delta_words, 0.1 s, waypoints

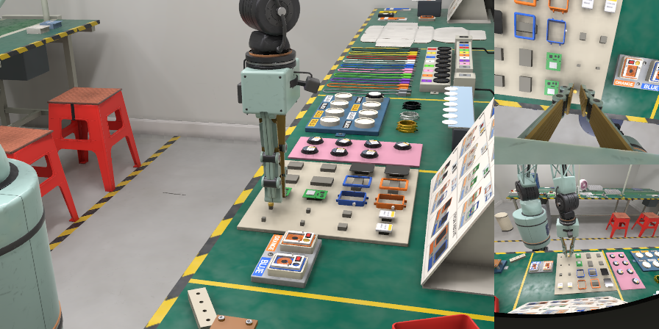R 34 515 1168, 1 100 -1, -28 -1 -96, 18. Camera 1371, -1 37 93, 100 4 0

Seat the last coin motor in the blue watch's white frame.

R left 1 down 3 away 4 tipaway 1 tipleft 1
